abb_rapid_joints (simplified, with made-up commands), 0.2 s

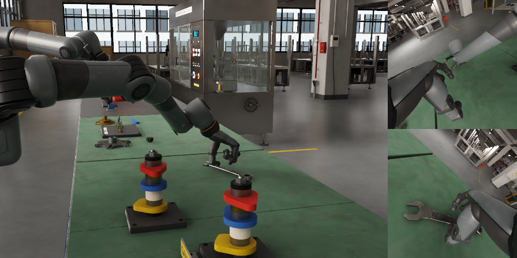R joints 94 18 -124 48 87 -44 82, 788 -88 17, -1 -1 -100, 94 -33 0, 20, tips 16 21 108, 26 70 110, 6 44 67, -13 42 59. L joints 103 90 -89 135 91 -47 56, 504 100 240, -12 -23 -96, -94 35 3, 39, tips 17 -8 116, 27 -84 117, 6 -43 75, -13 -40 66. Torso joints 627. Base. Camera -126 -1085 415, 60 77 -20, 79 -62 0
T_ROB_R: MoveAbsJ [94.1,17.8,-123.6,48.1,87.5,-44.0,82.5], v10, fine, tool0;
T_ROB_R: g_MoveTo 19.8;
T_ROB_R: Set_thumb [16.3,20.9,107.7];
T_ROB_R: Set_index [26.1,70.0,109.8];
T_ROB_R: Set_middle [5.6,44.4,66.7];
T_ROB_R: Set_ring [-13.4,41.5,59.3];
T_ROB_L: MoveAbsJ [102.7,89.6,-88.5,134.8,91.5,-47.4,56.2], v10, fine, tool0;
T_ROB_L: g_MoveTo 39.1;
T_ROB_L: Set_thumb [17.1,-8.1,115.6];
T_ROB_L: Set_index [27.2,-84.0,116.6];
T_ROB_L: Set_middle [5.6,-43.5,74.7];
T_ROB_L: Set_ring [-13.1,-40.5,66.2];
Set_torso [626.8];
Set_base [0.0,0.0,0.0];

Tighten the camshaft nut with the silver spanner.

T_ROB_R: MoveAbsJ [98.2,21.4,-122.5,54.1,87.3,-46.0,83.3], v200, fine, tool0;
T_ROB_R: g_MoveTo 31.6;
T_ROB_R: Set_thumb [17.0,13.0,109.5];
T_ROB_R: Set_index [26.6,79.2,110.2];
T_ROB_R: Set_middle [5.6,43.5,73.2];
T_ROB_R: Set_ring [-13.4,40.0,64.8];
T_ROB_L: MoveAbsJ [102.7,89.6,-88.5,134.8,91.5,-47.5,56.2], v10, fine, tool0;
T_ROB_L: g_MoveTo 38.9;
T_ROB_L: Set_thumb [17.4,-8.1,114.8];
T_ROB_L: Set_index [27.8,-84.1,116.7];
T_ROB_L: Set_middle [5.6,-43.9,74.0];
T_ROB_L: Set_ring [-13.3,-40.7,66.2];
